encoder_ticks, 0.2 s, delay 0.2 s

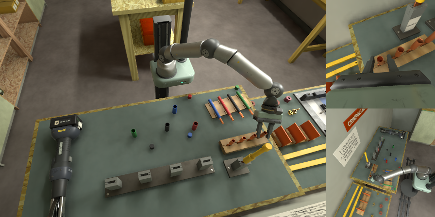R joints -33 48 3 54 -45 56 72, 743 324 1161, 67 -22 -71, -32 -95 -1, 36. Torso joints 577. Base. Camera 959 -232 1938, -51 12 -85, 21 98 1
1674,2594,2078,2657,1535,2690,2862,36,577,0,0,2048

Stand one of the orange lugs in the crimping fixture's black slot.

1674,2595,2078,2657,1536,2690,2863,0,577,0,0,2048
